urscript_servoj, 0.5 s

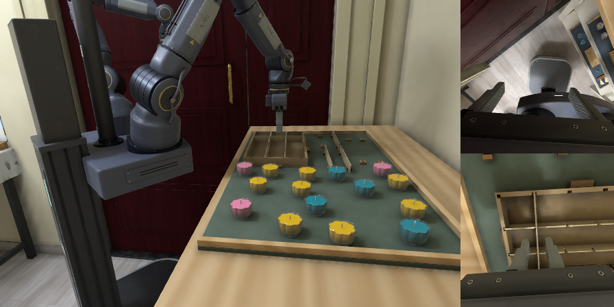R joints -7 33 -18 101 -14 45 50, 466 -266 915, 0 0 -100, -75 -66 0, 26. L joints -32 -2 -7 117 -19 75 32, 307 163 1097, 0 0 -100, 0 -100 0, 110. Torso joints 536. Base. Camera -286 -938 1166, 59 74 -32, 77 -63 -5
servoj([-0.1264, 0.5834, -0.3150, 1.7680, -0.2450, 0.7786, 0.8809]) # right
rq_move(194) # right
servoj([-0.5638, -0.0315, -0.1199, 2.0399, -0.3312, 1.3043, 0.5599]) # left
rq_move(0) # left
set_torso([0.536])
set_base([0.000, 0.000, 0.0000])

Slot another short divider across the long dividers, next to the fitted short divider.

servoj([0.0971, 0.6310, -0.1507, 1.5070, -0.3076, 0.9564, 0.1948]) # right
set_base([0.000, 0.000, 0.0003])
